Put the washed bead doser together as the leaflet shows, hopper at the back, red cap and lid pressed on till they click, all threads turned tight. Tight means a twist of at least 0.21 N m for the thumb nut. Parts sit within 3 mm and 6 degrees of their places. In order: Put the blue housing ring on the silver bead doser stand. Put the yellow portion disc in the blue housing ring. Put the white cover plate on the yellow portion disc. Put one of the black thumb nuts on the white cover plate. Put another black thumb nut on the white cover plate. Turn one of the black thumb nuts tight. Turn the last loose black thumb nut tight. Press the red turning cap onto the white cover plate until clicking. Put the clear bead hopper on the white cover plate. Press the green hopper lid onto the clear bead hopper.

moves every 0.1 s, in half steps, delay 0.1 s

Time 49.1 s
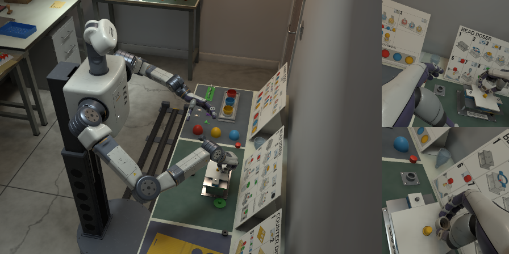C540 R544822565497600506585499552020t514528624i523563625m506563626r490543556l478541551e462780497 L516794623515559421402500481096t515519620i521387620m504387621r487387618l472389598e429779718

hold
R500504500
R500506500
R500508500
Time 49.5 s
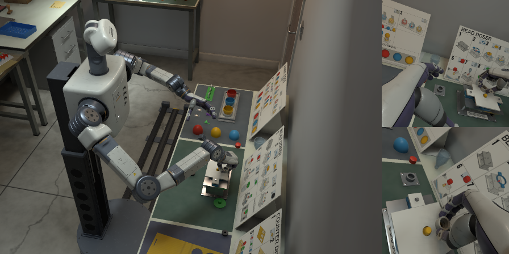C540 R544821565498600506585499552020t514528624i523563625m506563626r490543556l478541551e462780497 L516794623515559421402500481096t515519620i521387620m504387621r487387618l472389598e429779718

R500506500
hold
hold
R500502500
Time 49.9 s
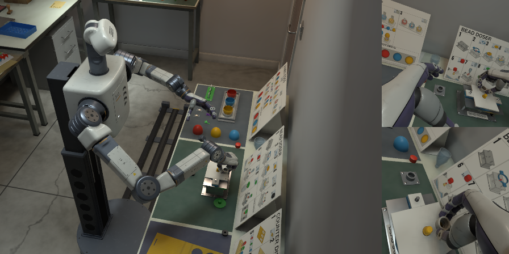C540 R544823565498600506585499552020t514528624i523563625m506563625r490543556l478541551e461781497 L516794623515559421402500481096t515519620i521387620m504387621r487387618l472389598e429779718

Lt500499500i501501501m500501501r500502501
Lt500497501i501503502m501502501r500518502l501508505
Lt500495503i502505504m501504503r501557490l503538509
Lt500494503i502506503m502505503r502567464l507566490
Lm501505503r502549449l506559463
Lr501518460l503532455
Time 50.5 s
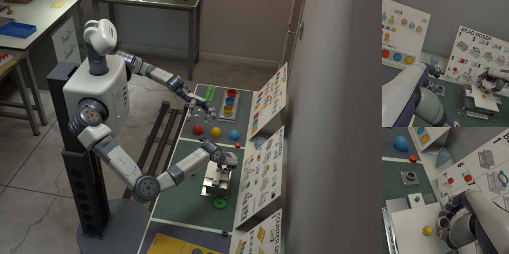C540 R544823565498600506585499552020t514528624i523563625m506563625r490543556l478541551e461781497 L516794623515559421402500481096t515514622i523394624m506391624r489452596l477444600e429779718

Ll502507474
Lr501500495l500500490
Rt501516496i499492498m500491497 Lr501500498l501500496
Rt500505499i500497499m500497499 Ll500499497
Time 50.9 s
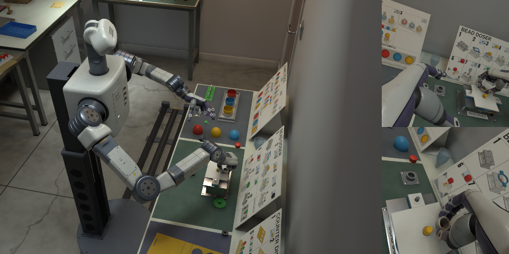C540 R544823565498600506585499552020t514528624i523563625m506563625r490543556l478541551e461781497 L516794623515559421402500481096t515512623i523398625m506394626r489460568l478461563e429779718

Rt500499500i500501500m500501500 Ll501500498
Rt500497500i500503500m500503500
Rt500496500i500505500m500505500
Rt501494500i500508500m500509500r500498504l500500503
Rt501496500m501509500l500499503
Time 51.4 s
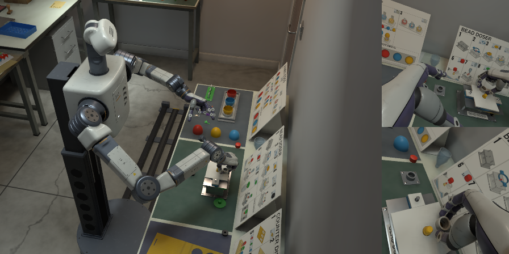C540 R544823565498600506585499552028t514524624i524567625m506567625r490543556l478541551e461781497 L516794623515559421402500481096t515512623i523398625m506394626r490460566l479461559e429779718

Rm501508500r500498507l501498506
R500496500t500497500i500504500r500500504l500499503 L499502497t500495501i500504500m500506500
R501476492m500501500r500500504l500500503e504484487 L497512482508502501500t500488502i500510500m500512500
R500458475500498500500m500499500r500500502l500500502 L493524464519506500500t500487501
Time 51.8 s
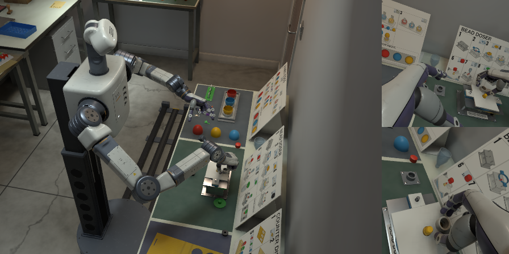C540 R544821565498600506585499552041t515519624i524574625m506576625r490541563l478540557e462779496 L516795622514561422402500482090t515507624i523403627m506400626r490460566l479461559e430781717

R498464439498494499500r500500502 L490530453525508500500t500487500m500511500
R496484406498490499500r500500502l500500502 L489534448527508500500t500490500i501507499m500512500
R493502391498490499500 L490534446529508501500t500488500i500511500m500512500
R494512387498490499500r500499501l501500501 L490536446529508501500t500487500i500511500m500512500
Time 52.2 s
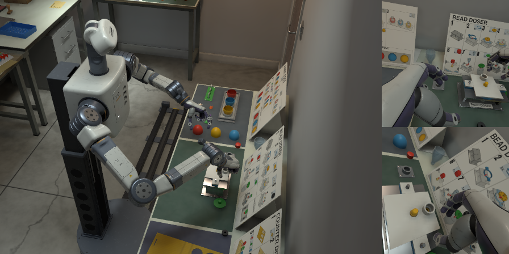C540 R543816551498600504583499556041t515519624i524575625m506575625r490541565l478540559e459776489 L514802614511573432401502487066t515494625i524412626m506413626r490460566l479461559e437788711

R493520391498490499500 L489536448529508501500i500511500m500510500
R495522391498492499500 L489536448529508503500t500498500i500505500m500505500
R494526393498492499500l500499500 L489536450527508502500t500498500i500505500m500504500
R495530391499490497500 L489538448527508500500t500499500i500501500
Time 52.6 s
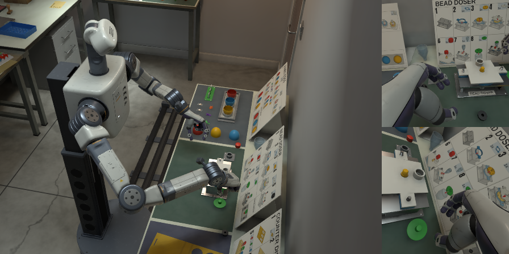C540 R542820528498600503579500562041t515519624i524575625m506575625r490540566l479540559e451774479 L512810603506585448400503493045t515484625i524423626m506423626r490460566l479461559e446797698

R493534395499490497500 L489538448529508501500t500493499i500504499m500504499r500500498l500500499
R494536400498490499500 L489538448529508501500t500498500i500502500m500502500r500500499l500499500
R494538408496492499500 L489540448529508501500i500501500m501499500r499500500
R496538421496492499500 L490542451529508501500i500499500r500500501l500500501
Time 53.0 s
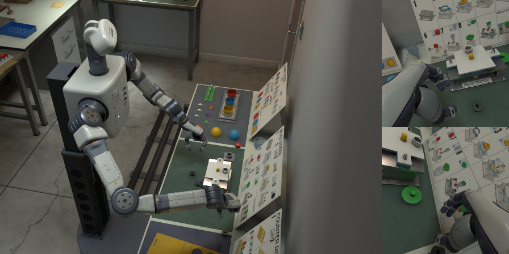C540 R541828506499600502574499567041t515519624i524575625m506575625r490540566l479539559e446774475 L509818593503594467400503500038t515480624i524426625m506427625r490460565l479461559e454804684

R497538444 L490542453527508500500i500499500e529510436
R499534464498496499500 L490542453527508500500e526508437
R499520483 L491540457525506502500e521506440
R500508494 L491540462523506501500
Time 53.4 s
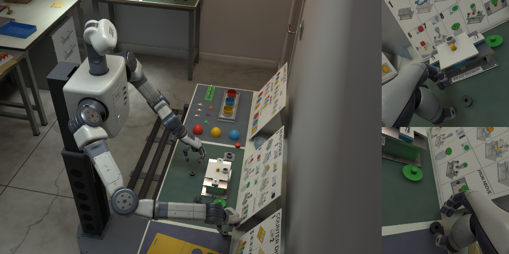C540 R541835495500600500572500570041t515519624i524575625m506575625r490540566l479539559e446775476 L507828584501599487400502506041t515481625i524425625m507425625r490460566l479461560e460807670

L494536473519506500500
L495532484515504500500
L498518493508502501500
hold
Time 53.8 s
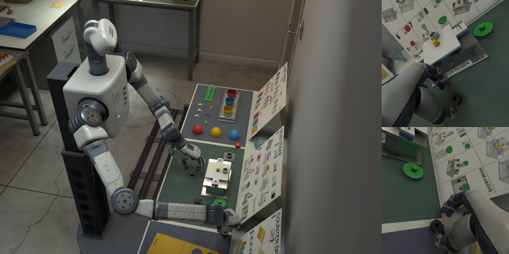C540 R541835494500600500572500570041t515519624i524575625m506575625r490540566l479539559e446775476 L506835579500600500400500510041t515481625i524425625m507425625r490460566l479461560e462808660

hold
hold
R500518500 L502520501
R498536499 L502538501
R498538499 L500542500
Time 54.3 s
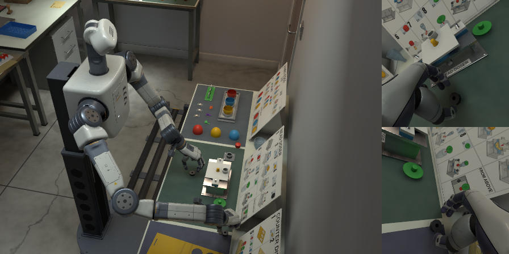C540 R541836494500600500572500570041t515519624i524575625m506575625r490540566l479539559e446775476 L506836579500600500400500510041t515481625i524425625m507425625r490460566l479461560e462808660

R500526500 L500530500
R500514500 L500516500
R500506500
hold
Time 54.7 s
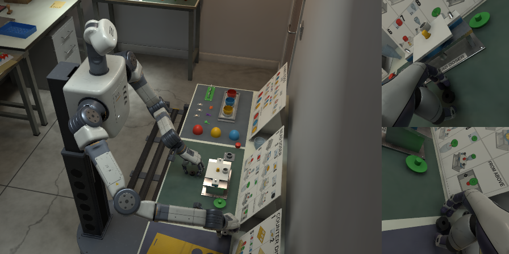C540 R541843494500600500572500570041t515519624i524575625m506575625r490540566l479539559e446778479 L506843579500600500400500510041t515481625i524425625m507425625r490460566l479461560e460809661

Rt500505500i500495500m500494500 Lt500493500i500506500m500506500
Rt500511500i500489500m500488500 Lt500487500i500512500m500512500
Rt500511500i500489500m500488500 Lt500488500i500512500m500512500
Rt500510500i500488500m500488500 Lt500488500i500512500m500513500
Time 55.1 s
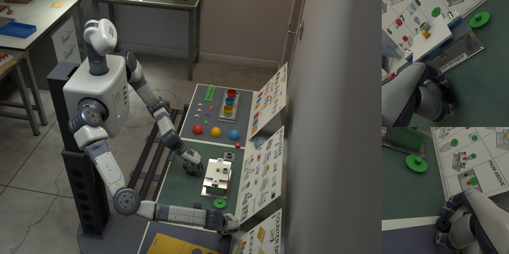C540 R541843494500600500572500570027t515525624i524568625m506567625r490540566l479539559e446778479 L506843579500600500400500510024t515473625i524433626m507433626r490460566l479461560e460809661

Rt500501500i500495500m500499500 Lt500497499i500501499m499501499
Rt501502499i500500499m500499498 Lt501491496i499502498m499501497r500500498l500500498
Rt501509497i499499498m500497497r500501498l500501498 Lt501486495i498503498m499503497r500500497l501500497
Rt501512497i499498499m500495498r500500497l501500497 Li499505498m500504498
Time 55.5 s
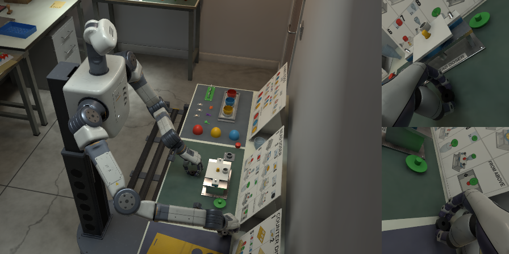C540 R541843494500600500572500570022t515527624i524564625m507564625r490540565l479539559e446778479 L506843579500600500400500510020t516470624i524434625m506434625r490460564l479461558e460809661

Rt501508498m500496499r500500497l501501497 Li499507498m500506498r500500497l501499497
Ri499496499r500500497l501501497 Li499508498m500507498r500500497
Rt500507498m499495498r500500497 Lr500500497l500500498
Rt500508498r500500497l500500498 Lr500500497l500500498
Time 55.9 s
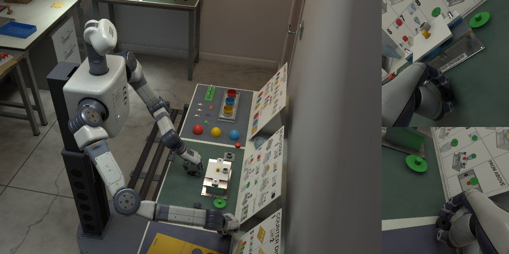C540 R541843494500600500572500570021t516528624i524564625m507564625r490540562l479540555e446778479 L506843579500600500400500510020t515470624i524435625m506435625r490460561l479460555e460809661

Rr500500497l500500498
Lr500499497l500499498
R499488502500496500500m500496499r500501497l500501498e502490492 L500486500500498500500
R500468506500490500500 L502458501500496500500e514494494
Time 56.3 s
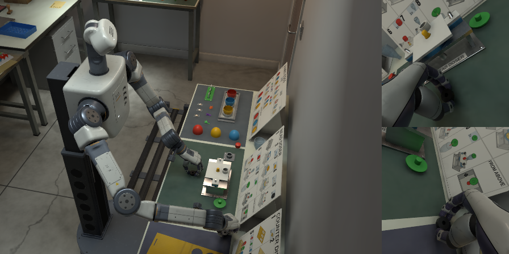C540 R541842495500600500571500571021t515528624i523564625m506563625r490540558l479540553e447777478 L506842579500600500400500509020t515470624i524435625m506435625r491459558l479459553e460809661

R497456516500482500500 L508428501500492500500r499499499l500499498e524490483
R495460530500472500500t500508498r499501499l500501499 L520408502500486500500e532486470
R494468540500464500500 L539406504500484500500e541482463
R496470545500462500500 L558412508499482502500r500499499e548476463
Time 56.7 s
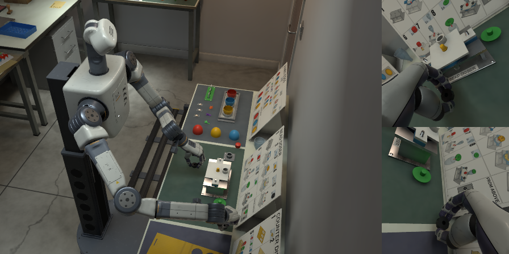C540 R540835499500600500559500580021t515528624i523564625m506563625r490541557l478542552e448774477 L509827579500600500400500502020t515470624i524435625m506435625r490459557l478459551e464807658

R496474547500462500500t499508498r500502499 L579428510499482502500e551472466
R495474549502462501500 L591448512502482501500e549468471
R493476548501462503500 L593470513503482499500e542470480
R493476548499462502500 L586492513501484498500
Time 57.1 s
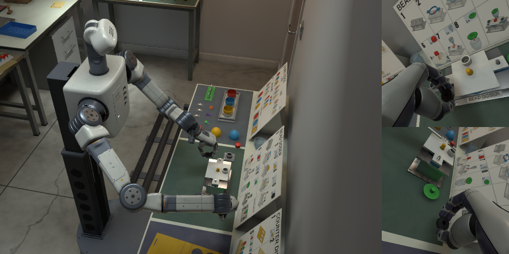C540 R539829509500600500535500594021t514528624i523564625m506564625r490543556l478542551e452772480 L526813582500600500401500489020t515470624i524435625m506435625r490458556l478459551e474801651

R493478548500462500500 L568510509500488500500
R493476548500462500500t501508498i500496499m500495498 L544524506500492500500
R493478548500462500500t501509498 L522526503499494497500
R492478550500462500500 L508518502
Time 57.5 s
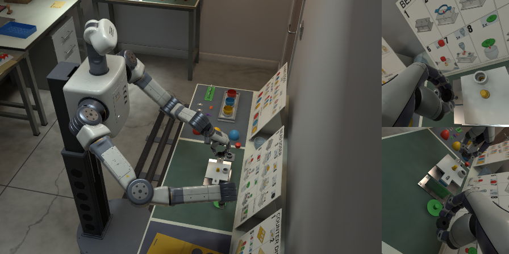C540 R537824519500600500507500600020t514528624i524564625m506564625r490543556l478542551e458771484 L538816584499600500402499481020t515470624i524435625m506435625r490458556l478459551e479798648

R492480550499462502500 L501508503
R494480551501462503500i499495499 L499506502500500500500
R494480551502462501500t501510498
R492482550500462500500m500494498
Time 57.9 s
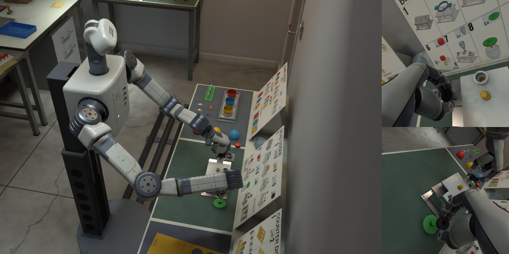C540 R536820530500600500479500598020t514528624i524564625m506563625r490543556l478542551e465769490 L539818584500600500402500480020t515470624i524435625m506435625r490458556l478459551e478798649

R492484550500462500500t501511498
R492484550500462500500
R494486553500462500500
R494490553500462500500
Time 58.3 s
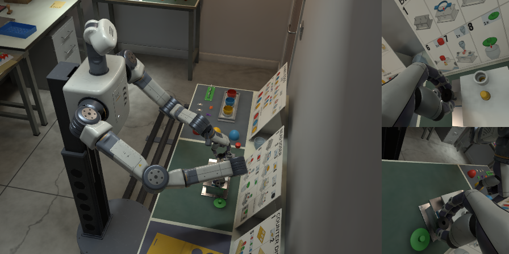C540 R534816540501600500453500588020t515528624i524564625m506563625r490543556l478542551e471767498 L539818584500600500402500480020t515470624i524435625m506435625r490458556l478459551e478798649

R493496548499466502500t500511497i499494499
R496506541499470502500
R496514526500478500500t501512497i499494498
R498512512
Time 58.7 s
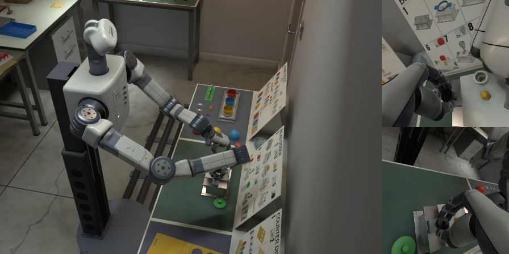C540 R532816550500600500433500574020t514528624i524564626m506563625r490543556l478542551e476765507 L539818584500600500402500480020t515470624i524435625m506435625r490458556l478459551e478798649

R499508502500498500500
hold
R500502500
L500500500t500489497r500499499
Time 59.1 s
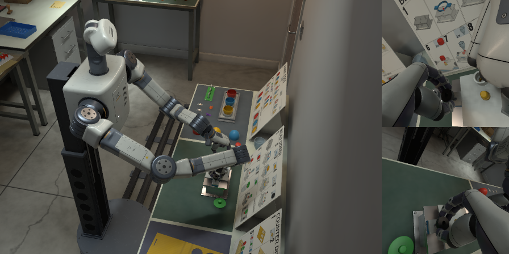C540 R532818550500600500431500573020t514528624i524563625m506563625r490543556l478542551e477765509 L539818584500600500402500480020t515470624i524435625m506435625r490458556l478459551e478798649

hold
hold
hold
R499504497501500498500 L499502497503500499500
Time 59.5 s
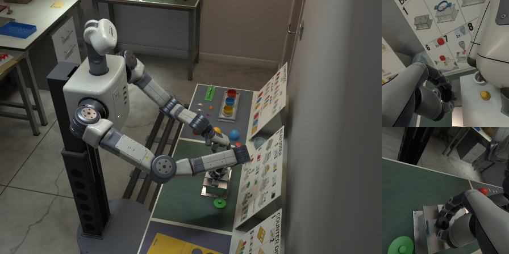C540 R532818550500600500431500573020t514528624i524563625m506563625r490543556l478542551e477765509 L539818584500600500402500480020t515470624i524435625m506435625r490457556l478459551e478798649

R499506497499500497500 L497506497505500497500
R498508499 L497508497
R500508500 L498508499
R500508500e501498498 L500510500
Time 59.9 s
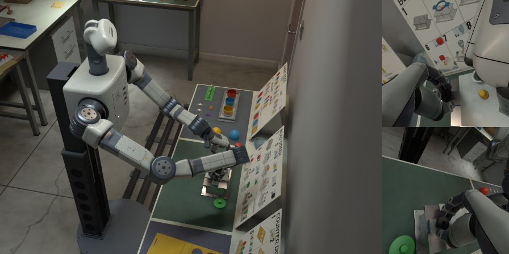C540 R532819550501600500431501573020t514528624i524563625m506563625r490543556l478542551e476766509 L538819583501600502402502480020t515470624i524435625m506435625r490457556l478459551e478799648

R500508500e501496496 L499510502
R500508500 L500508500
R500508500 L500508500
hold
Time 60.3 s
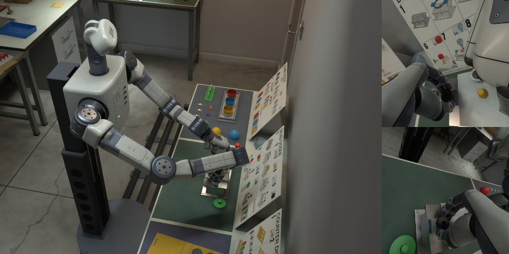C540 R532821550501600500431501573020t514528624i524564625m506563625r490543556l478542551e477766508 L539821583501600502402502480020t515470624i524435625m506435625r490457556l478459551e477799648

R500502500
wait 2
L501502503497500501500
R502502501501508503500 L501502503497508503500
R502502501501546503500 L501502503497546503500
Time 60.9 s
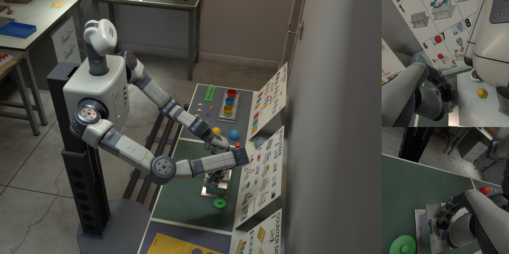C540 R532821550501600500431501573020t514528624i524563625m506563625r490543556l478542551e477766508 L539821583501600501402501480020t515470624i524435625m506435625r490457556l478459551e477800649

R502504501500588500500 L501502503499588502500e510480587
R500502500500610500500t501511497i499495499 L501502503500610500500t499490497m500504498
R501502498500616500500 L500502500498616499500
R501504498500616500500 L500502500497614501500
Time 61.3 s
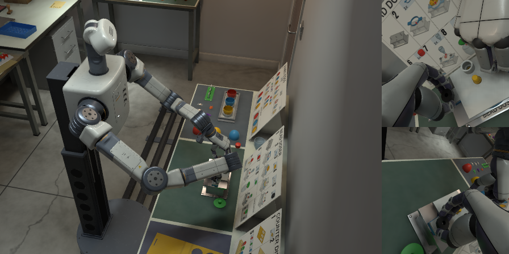C540 R532821550500600499487501599020t514528624i524564625m506563625r490543556l478542551e464774493 L539822584500600501409500541020t515471624i524435625m506435625r490457556l478459551e480794667

R500504500501612498500 L499500502497612501500
R500502500503606499500e433548474 L502500501497606501500
R500502500503602499500 L500502500497604501500e548440509
R500504500501602498500e459548510 L500500500498602499500t501490498e555432492
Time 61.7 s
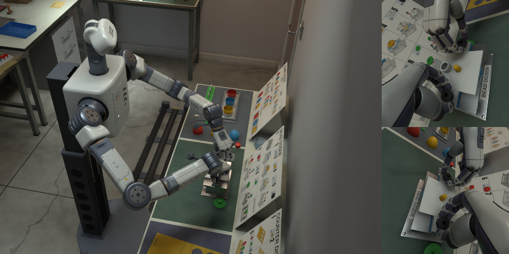C540 R532821550499600499554501584020t514528624i524563625m506563625r490543556l478542551e453780486 L539822584500600501457499590020t514470624i524436625m506435625r490457556l478459551e485786673

R500504500501604498500 L502500501498602499500
R500502500500608500500 L502500501499604502500
R500502500500612500500 L501502498499610502500
R502502501498616499500 L501502498500614500500
